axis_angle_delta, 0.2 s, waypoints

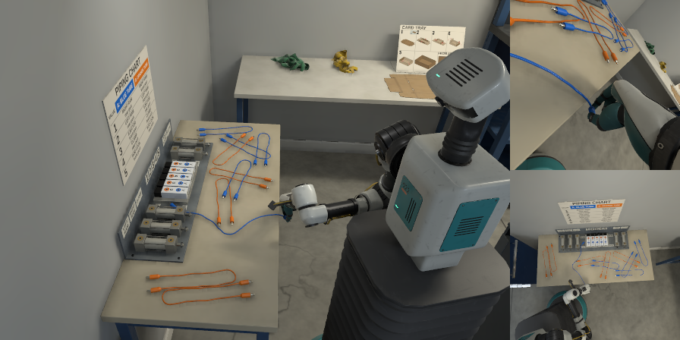R 227 -399 842, -6 -1 -100, 10 -99 0, 0, tips 15 39 124, 15 61 125, 7 44 70, -10 40 62, -21 40 56. Base. Camera 569 582 1864, -17 -77 -61, -98 20 2

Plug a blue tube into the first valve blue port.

thumb: 0.3 2.4 -1.1; index: 0.5 -2.5 -1.1; middle: 0.0 0.0 -0.2; ring: 0.0 0.0 -0.3; little: 0.0 0.0 -0.2
base: 0.0 0.0 0.0
